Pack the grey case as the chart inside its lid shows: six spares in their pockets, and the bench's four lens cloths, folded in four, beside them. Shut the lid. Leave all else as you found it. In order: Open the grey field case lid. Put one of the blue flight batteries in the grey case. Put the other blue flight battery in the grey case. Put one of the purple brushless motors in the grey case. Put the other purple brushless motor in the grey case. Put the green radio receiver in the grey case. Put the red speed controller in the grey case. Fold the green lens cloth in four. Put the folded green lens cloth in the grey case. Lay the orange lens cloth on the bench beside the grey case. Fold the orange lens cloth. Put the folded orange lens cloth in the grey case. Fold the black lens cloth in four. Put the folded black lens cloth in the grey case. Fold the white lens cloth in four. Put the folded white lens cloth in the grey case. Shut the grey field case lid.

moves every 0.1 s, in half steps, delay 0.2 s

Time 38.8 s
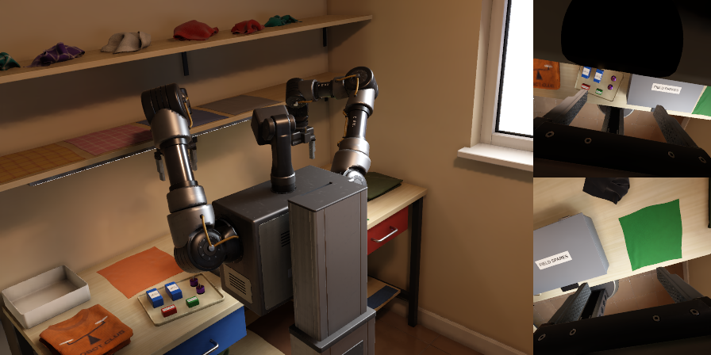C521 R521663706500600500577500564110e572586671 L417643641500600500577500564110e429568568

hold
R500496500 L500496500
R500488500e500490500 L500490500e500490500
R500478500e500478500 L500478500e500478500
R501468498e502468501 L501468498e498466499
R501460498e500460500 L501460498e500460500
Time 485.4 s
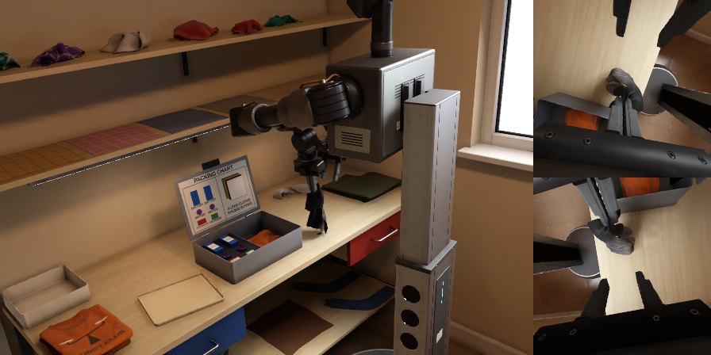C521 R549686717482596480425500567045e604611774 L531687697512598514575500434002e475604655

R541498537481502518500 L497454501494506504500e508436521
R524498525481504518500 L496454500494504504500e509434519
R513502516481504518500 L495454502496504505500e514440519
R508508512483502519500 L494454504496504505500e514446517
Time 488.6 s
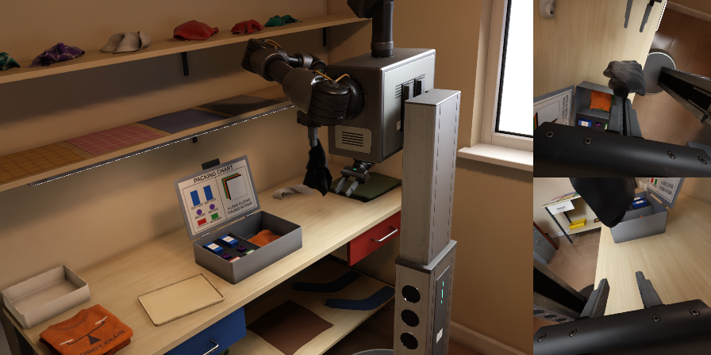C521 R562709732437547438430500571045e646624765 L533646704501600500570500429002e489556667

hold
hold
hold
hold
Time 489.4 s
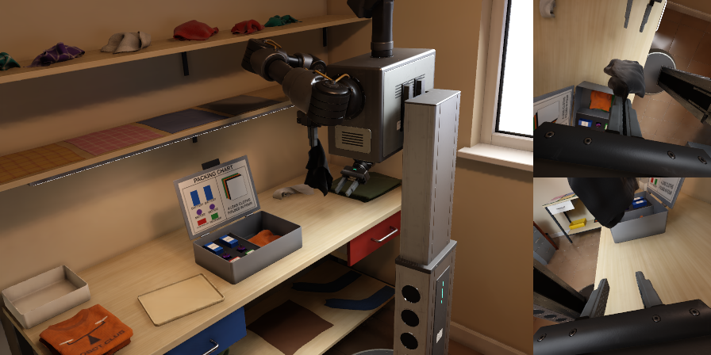C521 R562709732437547438430500571045e646624765 L533646704501600500570500429002e489556667

hold
hold
hold
hold
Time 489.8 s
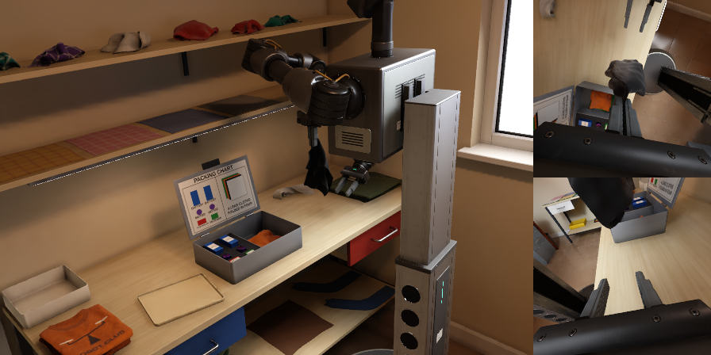C521 R562709732437547438430500571045e646624765 L533646704501600500570500429002e489556667

hold
hold
hold
hold
hold
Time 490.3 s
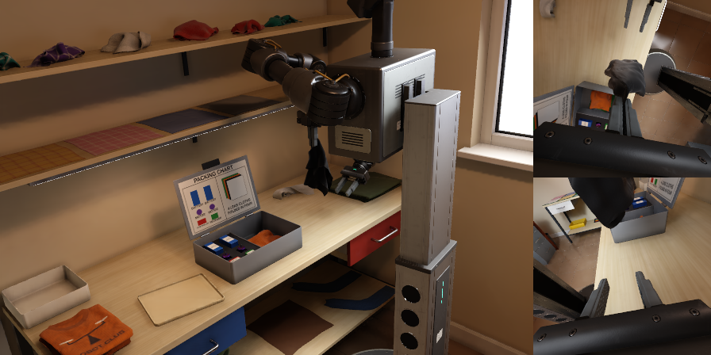C521 R562709732437547438430500571045e646624765 L533646704501600500570500429002e489556667

hold
hold
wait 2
R496492498499500502495 L498502499499516502500
R492484494 L498506499499532502500
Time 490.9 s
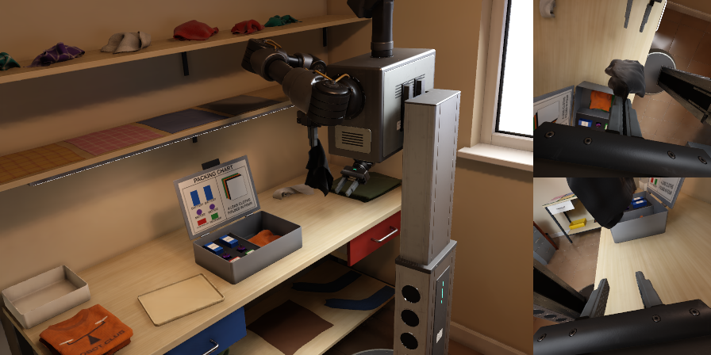C521 R562709732437547438430500571045e646624765 L533646704501600500570500429002e489556667

R490480493497498501500 L500508500500540500500
R488480493497498501500 L500508500500540500500
R487482495497498501500 L499508502500540500500
R487482495499498502500 L499508502500540500500
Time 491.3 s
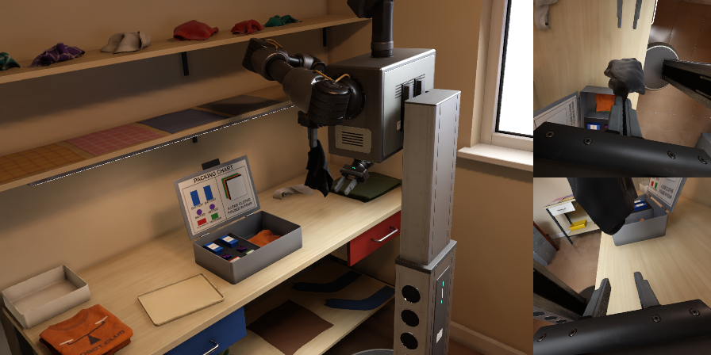C521 R561706731437546437429500571040e646623765 L533647704500600500556500417002e490555667

R490482493498498504500 L500508500500540500500
R490482493497498503500 L500506500500540500500
R490482493 L500506500500540500500
R487482495499498502500 L498508499500540500500e504490500
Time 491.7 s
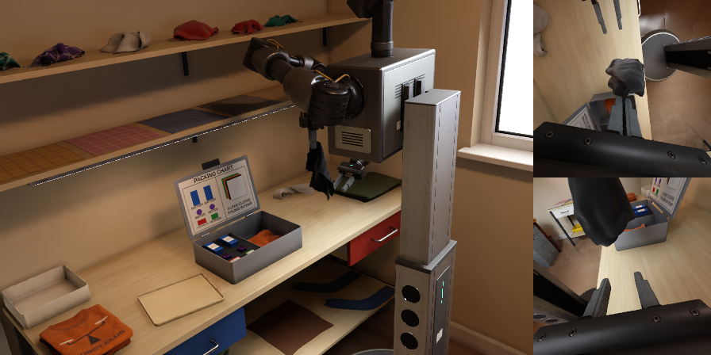C521 R558702730437544436428500570040e646622766 L533649705500600500530500405002e491555667

R487482495499498502500 L498508499501540498500
R488480493497498501500 L498506499501540498500
R490482493497498501500 L497508501500540500500
R490482493497498503500 L499508502500540500500
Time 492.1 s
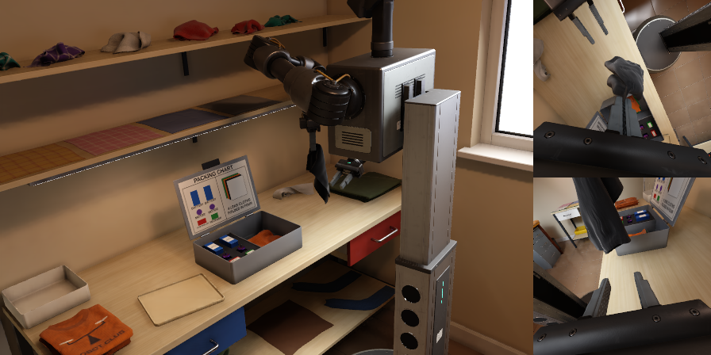C521 R556699729438543434427500569040e645621767 L533650705500600500501500400002e492554668

R488480493 L501508503500540500500
R487480495499498502500 L500506500500538500500
R489482495499498502500 L498506499500540500500
R490482493497498501500 L498508499500540500500
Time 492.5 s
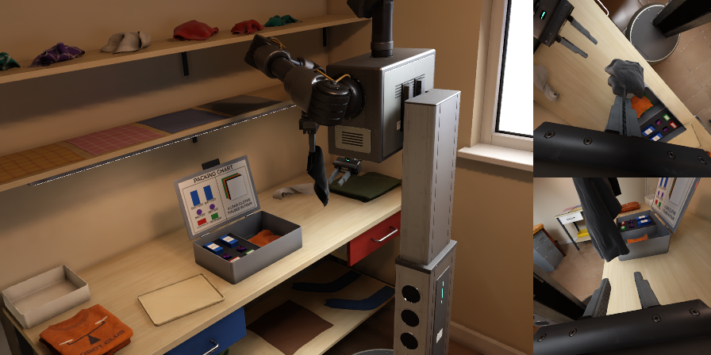C521 R554695728438541433427500568040e645621767 L532652705500600500472500404002e493553668

R488482493497498501500 L497508501500540500500
R488482493497498503500 L499508502502540501500
R490482493 L500508500502540501500e510490502
R489482495499498502500 L500508500500538500500
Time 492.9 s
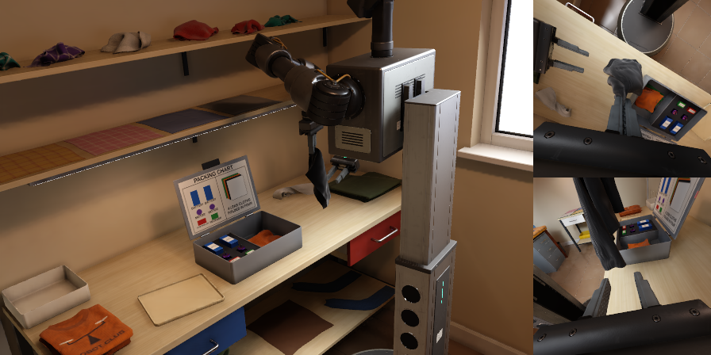C521 R551691727439539432426501567040e644620768 L532654705500600499446500416002e494553668

R489482495499496502500 L500506500500538500500
R488482493 L497506501500540500500
R488482493497498501500 L497508501500540500500e496510500
R487480495497498503500 L500508500500540500500e493516501
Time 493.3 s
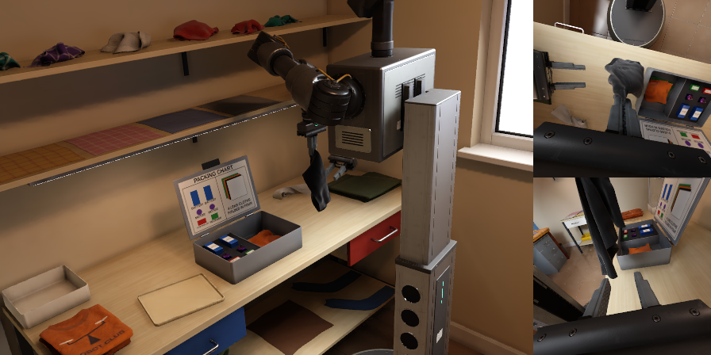C521 R549687725439537430425500566040e643620768 L532655706500600500424500435002e496551669

R487480495 L500508500500540500500
R489482495499498502500 L497506501500540500500
R490482493497498501500 L500508500500540500500e495514502
R490482493 L500508500500540500500e491518501
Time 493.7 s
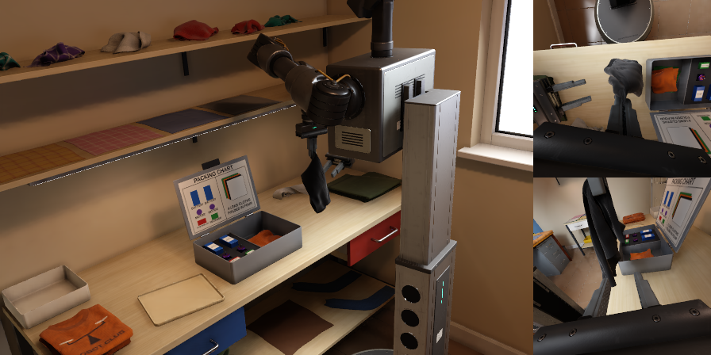C521 R546683724440535429424500565040e642619769 L532657706500600500409500459002e495553669

R488482493497498501500 L498508499500540500500
R488482493498498504500 L497508501500540500500
R488480493498498504500 L500506500500540500500e495514502
R490482493 L500506500500540500500
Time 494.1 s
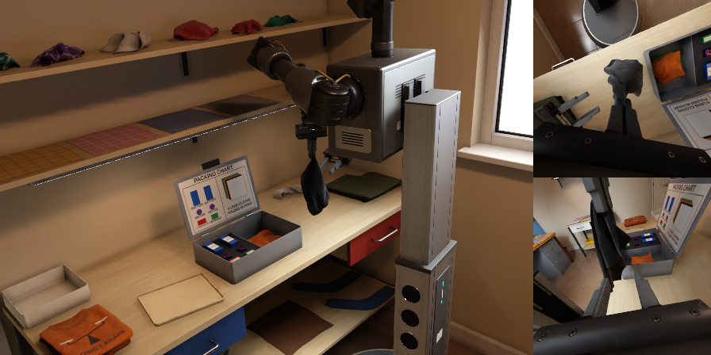C521 R544680723440534427423501564040e641619769 L532659706500600500401500487002e495555669

R489482495497498501500 L500508500500538500500
R489482495 L497508501500536500500
R493488497499498502500 L499504502500524500500
hold
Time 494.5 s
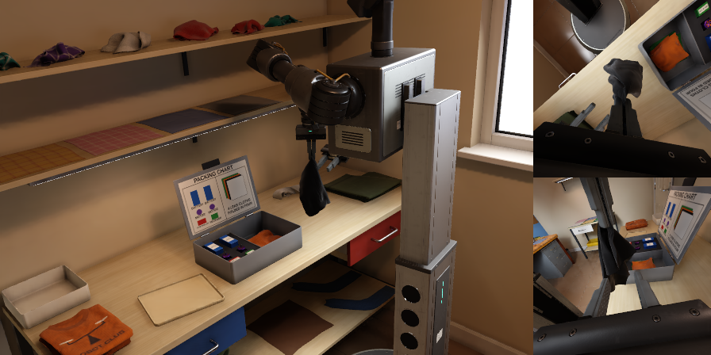C521 R542676722441532426422500563040e639618770 L531660706500600500401500516002e494557670

hold
hold
hold
hold
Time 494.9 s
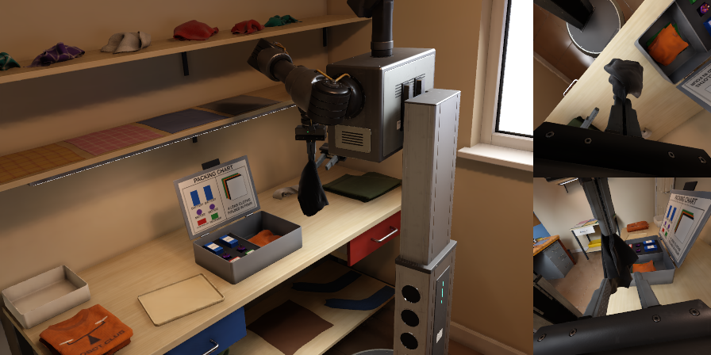C521 R541675721441531425421500562040e639618770 L531661706500600500404500527002e495557670

R499502497
hold
hold
hold
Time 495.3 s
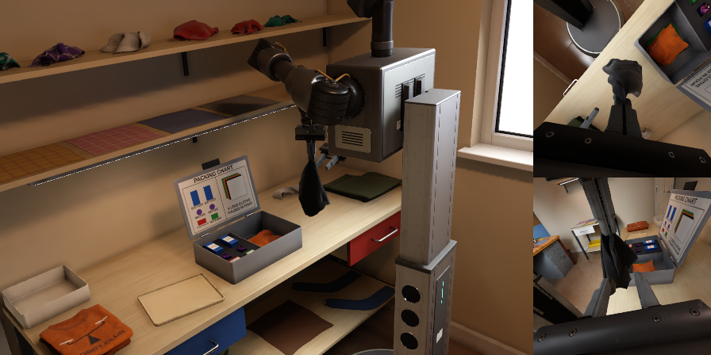C521 R541675721441531425421500562040e639618770 L531661706500600500404500526002e495557670

hold
hold
hold
hold
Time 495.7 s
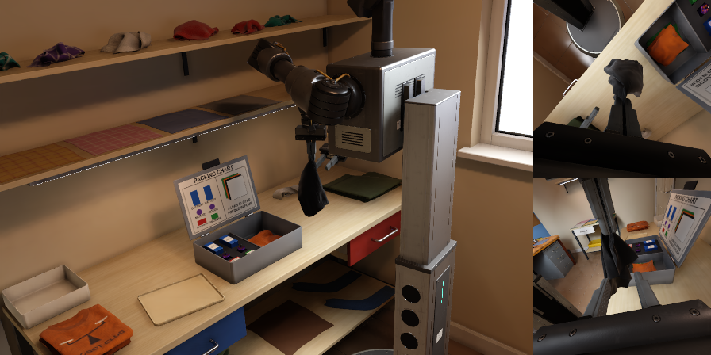C521 R541675721441531425421500562040e639619770 L531661706500600500404500526002e495557670

hold
hold
hold
hold
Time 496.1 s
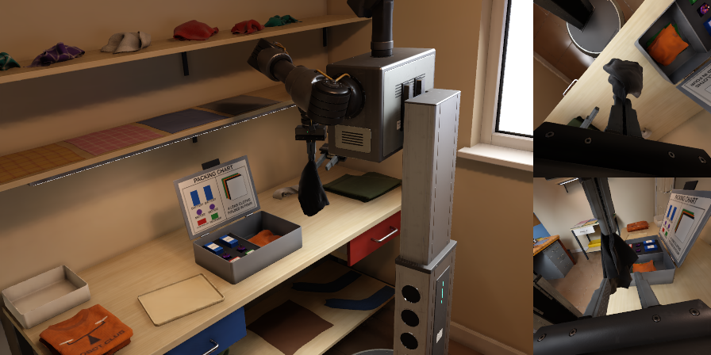C521 R541675721441531425421500562040e639619770 L531661706500600500404500526002e495557670

hold
hold
hold
R500500489500508500484
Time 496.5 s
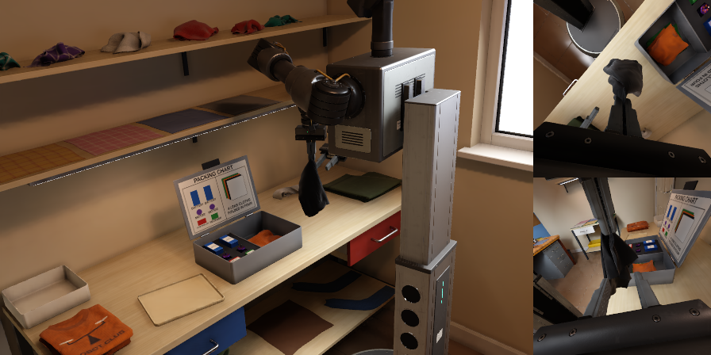C521 R541675721441531425421500562040e639619770 L531661706500600500404500526002e495557670

R499502478500514500500
R495504472500516500500 L501500498
R488506471500516500500
R481508472500516500500e499518491
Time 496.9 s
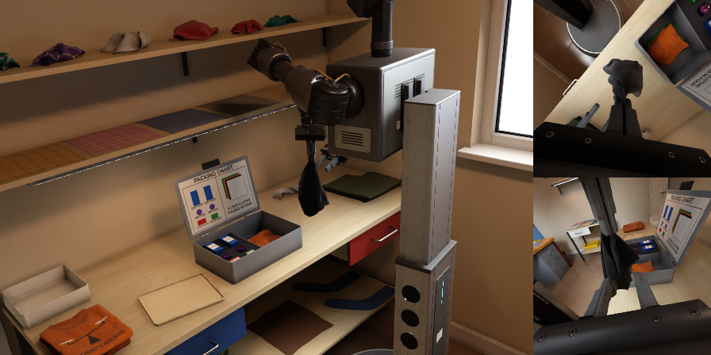C521 R541675718437531429425500567030e641619769 L531661706500600500404500526002e495557670

R474510474500514500500
R468512473500514500500
R468514473500512500500
R479510482
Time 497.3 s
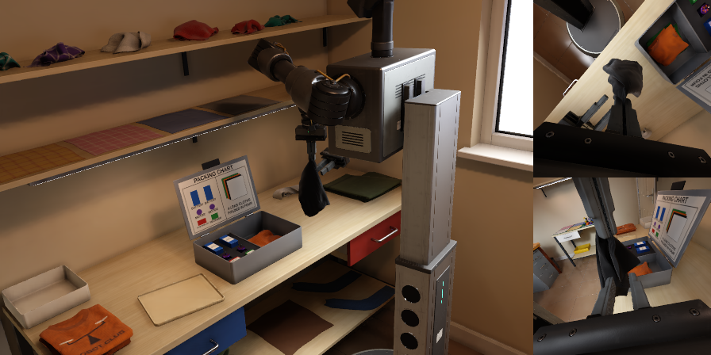C521 R537677713430531436433500574024e642623767 L531661706500600500404500526002e495557670

hold
hold
R500500500500500500493
hold
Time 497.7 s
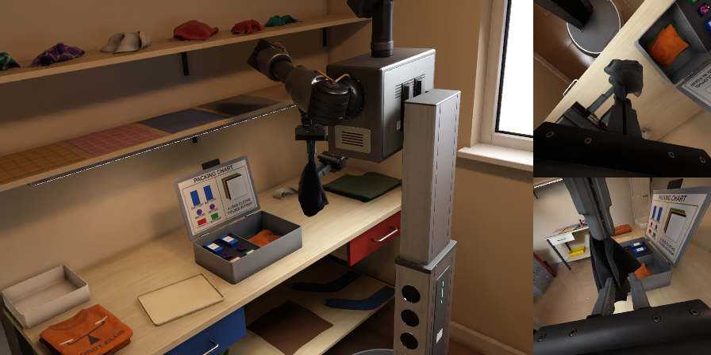C521 R533679710427531439436500577024e639628765 L531661706500600500404500526002e495557670

hold
hold
R500498500500500500493
hold
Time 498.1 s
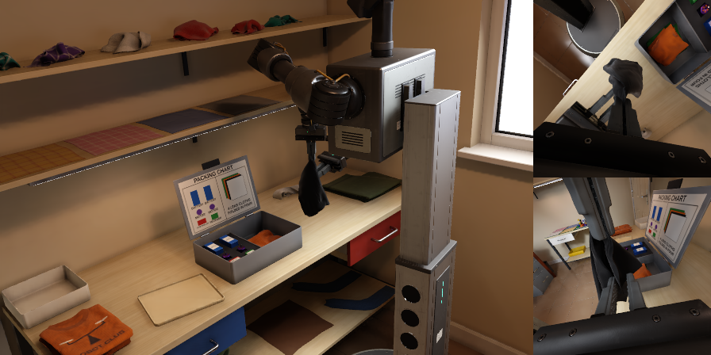C521 R533679710427531439436500577017e639628765 L531661706500600500404500526002e495557670

R500500500500500500495
R500500500500500500495
hold
hold
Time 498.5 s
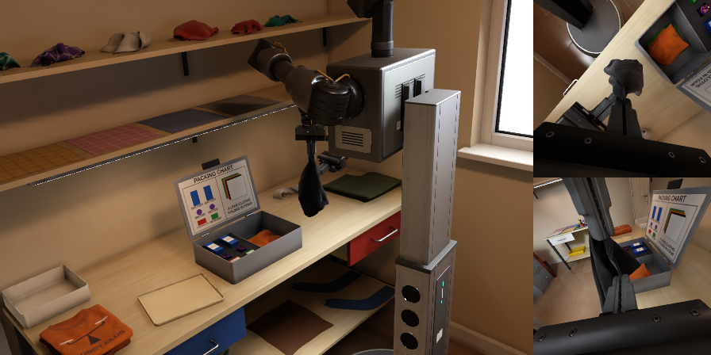C521 R533679710427531439436500577002e639628765 L531661706500600500404500526002e495557670

hold
hold
hold
hold
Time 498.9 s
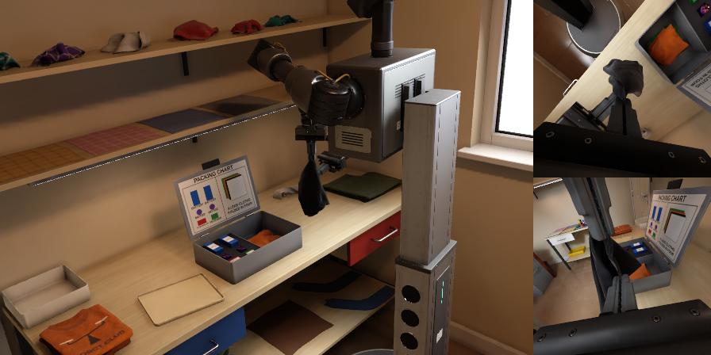C521 R533679710427531439436500577002e639628765 L531661706500600500404500526002e495557670

hold
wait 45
R514486508505500493500 L482488486500486500538
R525472517511500485500 L466478472500470500500
R530464521516500483500 L458476465500460500500
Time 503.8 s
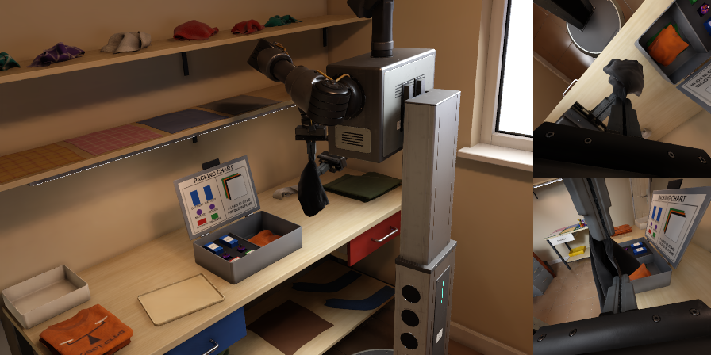C521 R533679710427532439436500577002e639628765 L531661706500600500403500525002e495557670

R529470519517500481500 L458478465500460500500
R522468514514500482500 L465486470500462496500
R517472512514500482500 L473494476499462493500
R508474506514500482500 L476502479500462489500
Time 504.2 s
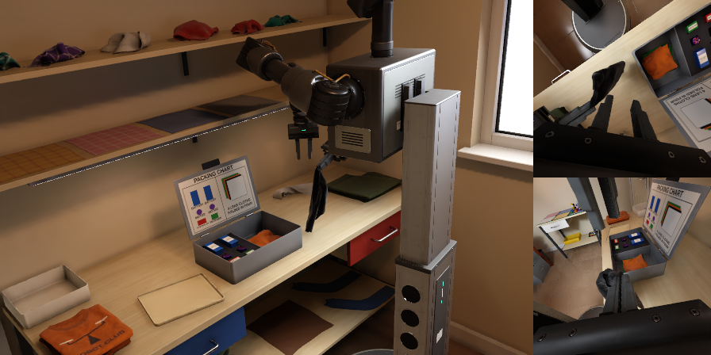C521 R539672714432547444436500577002e643618769 L523656699500600500400500498038e486555664

R504476502515500480500 L476504479501464487500
R502478501515500480500 L477506477500464485500
R503478499514500482500 L478506475500464485500
R503476499514498482500 L479508478500464485500
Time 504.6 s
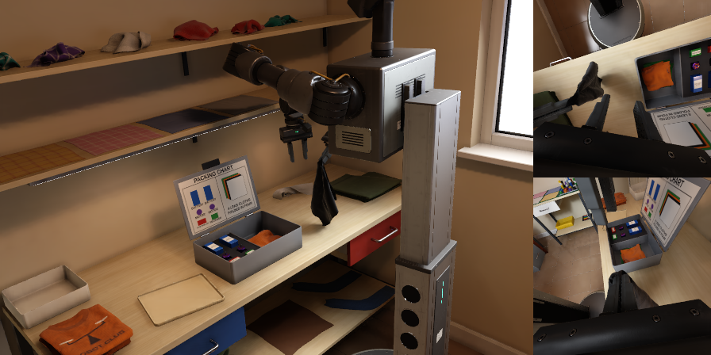C521 R541666715439561450437500577002e641612772 L518656695508600501404508472040e475557657

R503478499514498482500 L483508480500464485500
R504478502514500482500 L484510482500464485500
R504480502514500482500 L485510485502464486500
R502480501515500480500 L487512486502464486500
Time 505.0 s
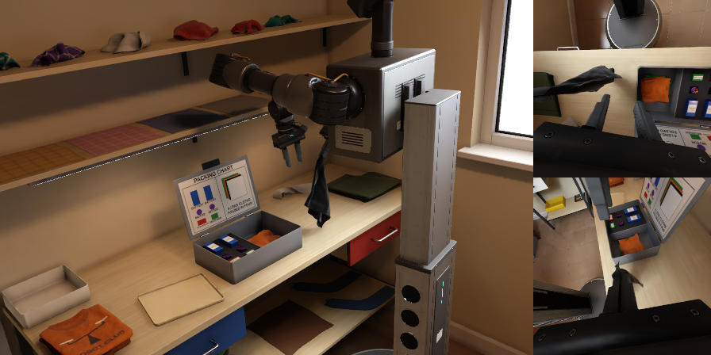C521 R542662716447573457436500577002e633607776 L514658690518598505417518448040e464562648

R503480499515500480500 L488512486500464485500e466526457
R503480499514500482500 L489512489500466485500e470526459
R502480501514498482500 L492512492502466486500e473530460
R504480502515500480500e422454504 L497512497500464485500e477532462
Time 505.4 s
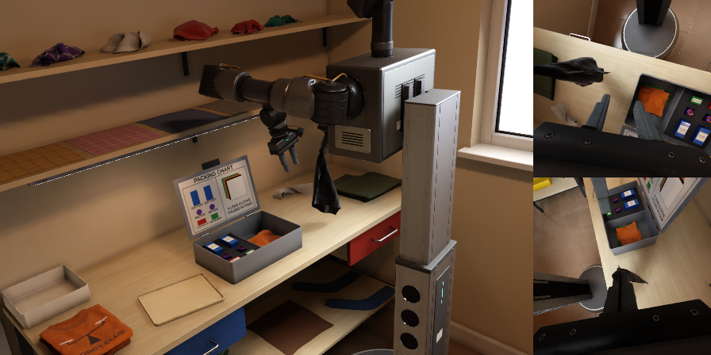C521 R542657716457583465437500577002e621601779 L511661688526596512436526428040e456568638

R502482501514500482500e424444500 L498514499498466484500
R501484498514500482500e423430498 L501516498496470479500
R501484498514500482500e423428491 L504514500494474473500
R500484500515500480500 L504514500493476471500
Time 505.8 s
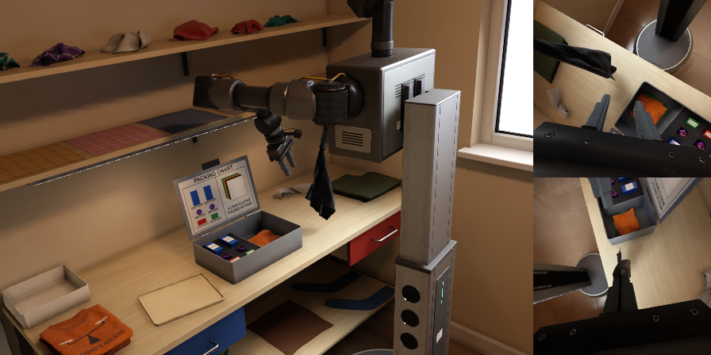C521 R543653716468591474436500577002e606592779 L511663687534592518459532415040e451575631

R500486500515500480500e428428485 L506516502494478469500
R501488498514500482500e429422474 L505520504492478468500
R501486498514500482500e434424472 L502520505492478468500
R499486497514498482500e434432465 L502520505492476468500
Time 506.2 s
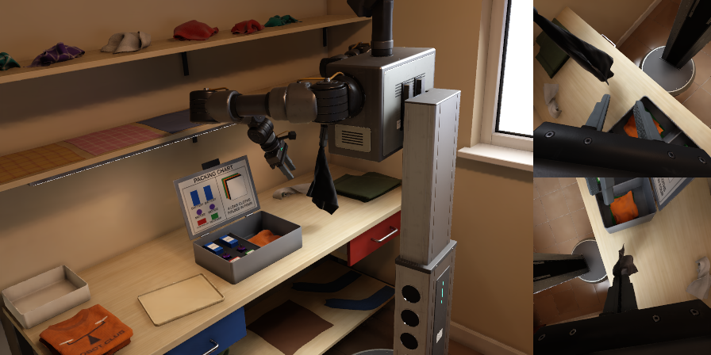C521 R543651716481597484437500577002e591578777 L512667687549584521481534408040e448584623

R497488497514498482500e436434462 L505524504491476470500
R497492497514500482500e436438455 L504526506493478471500
R497494497514500482500e441444455 L504526506493478471500
R498496499509500489500 L503526508494476469500
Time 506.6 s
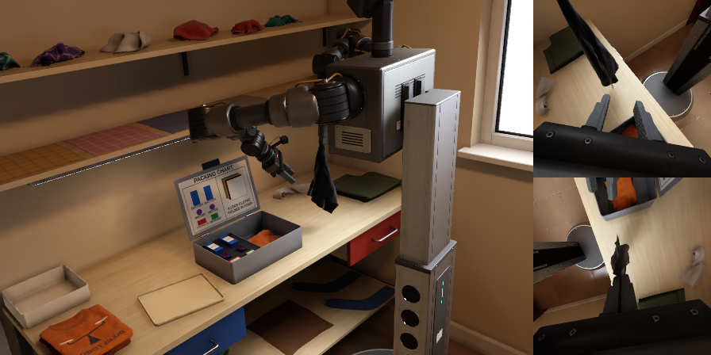C521 R542648716493600495436500577002e577562770 L512672688563573526505530405040e447595617

L502528510492476468500
L503530512491478470500
R502500501 L504530515491478470500
L503530514493476471500
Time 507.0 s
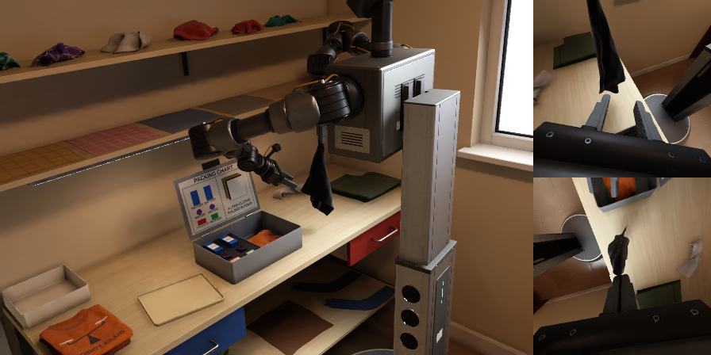C521 R542647715500600500436500577002e569555764 L513677690573559533526521406040e448606611

L502532512493476471500
L502534512492476468500
L502532512493478471500
L502520510496486483500
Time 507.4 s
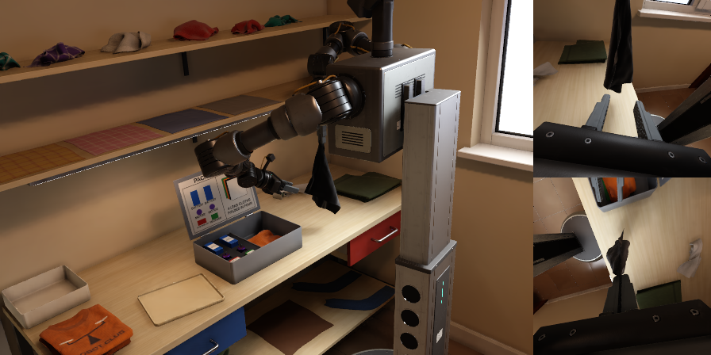C521 R542647715500600500436500577002e569555764 L513684693578545543545508411040e452619607

hold
L501500503
L501500498500500500500
hold
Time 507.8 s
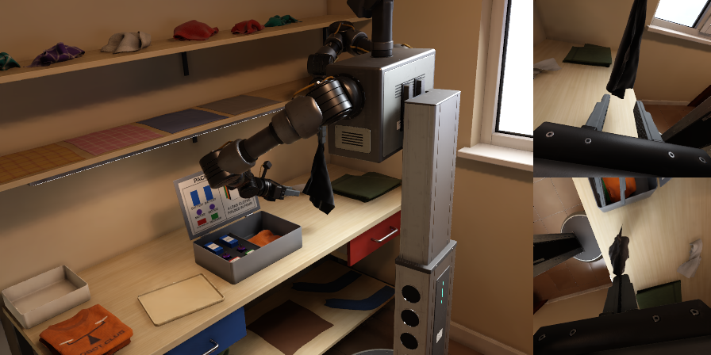C521 R542647715500600500436500577002e569555764 L513687695579538549552500415040e456626605

hold
L500500500
hold
hold
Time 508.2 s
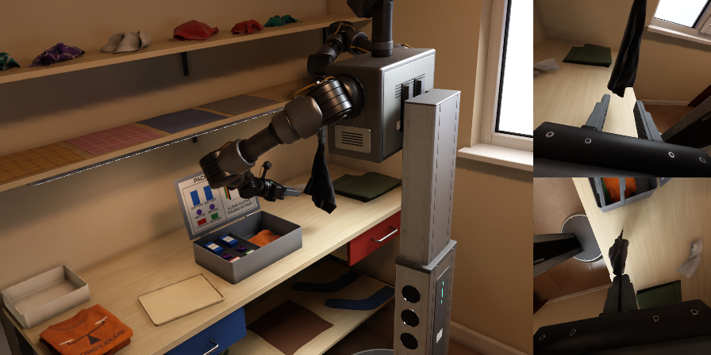C521 R542647715500600500436500577002e569555764 L513687694579537549552500415040e456626605

hold
hold
hold
hold
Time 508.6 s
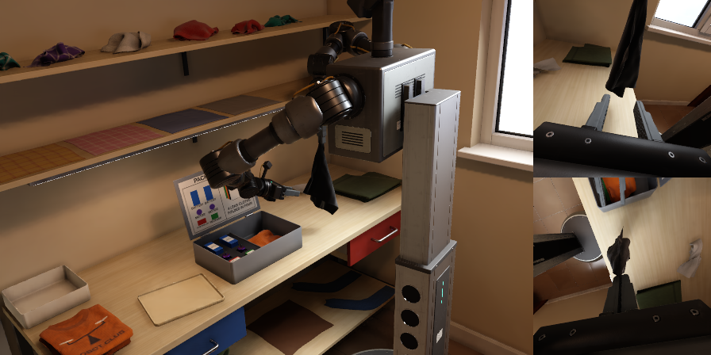C521 R542647715500600500436500577002e569555764 L513688695579537549552500415040e456626605

hold
hold
L500500500
hold
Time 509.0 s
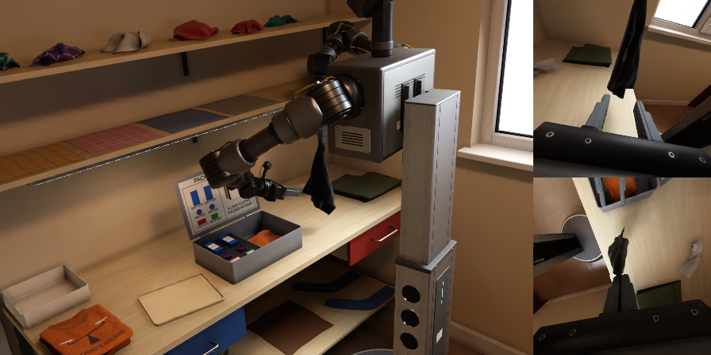C521 R542647715500600500436500577002e569555764 L513687695579537549552500415040e456626605

hold
hold
hold
hold
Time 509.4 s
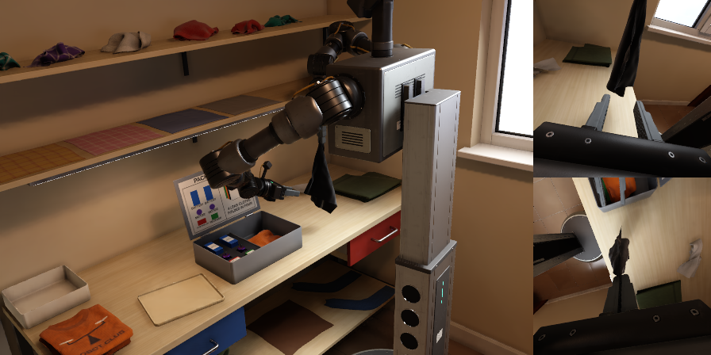C521 R542647715500600500436500577002e569555764 L513688695579537549552500415040e456626605

hold
hold
hold
hold
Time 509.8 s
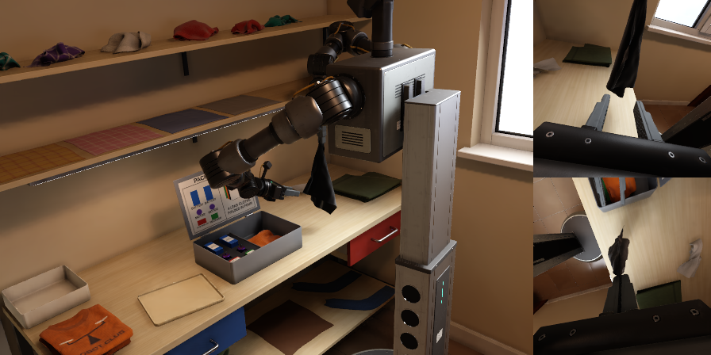C521 R542647715500600500436500577002e569555764 L513688695579537549552500415040e456626605

hold
hold
hold
hold
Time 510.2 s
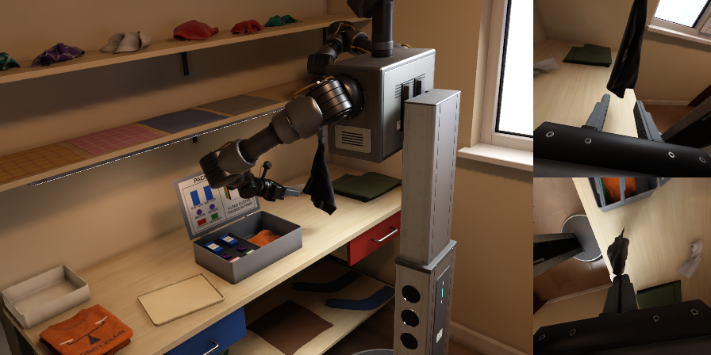C521 R542647715500600500436500577002e569555764 L513688695579537549552500415040e456626605

hold
hold
hold
hold
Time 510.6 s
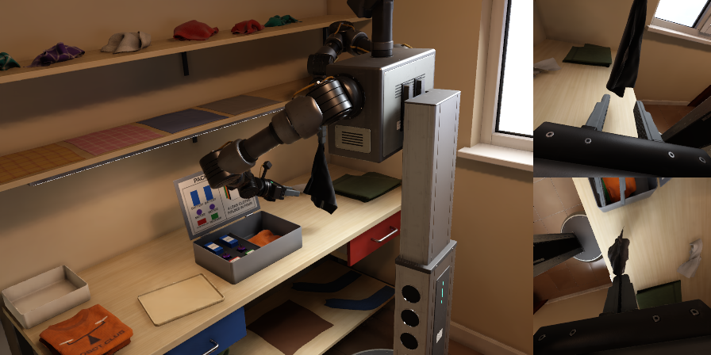C521 R542647715500600500436500577002e569555764 L513688695579537549552500415040e456626605

hold
hold
hold
hold
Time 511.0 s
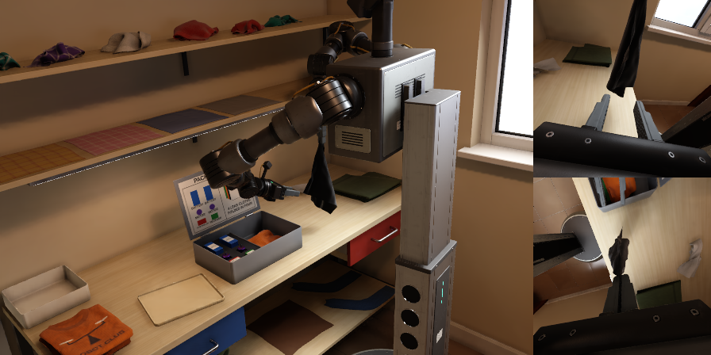C521 R542647715500600500436500577002e569555764 L513688695579537549552500415040e456626605

hold
hold
hold
L498498514498508504496
L499498528496516509500
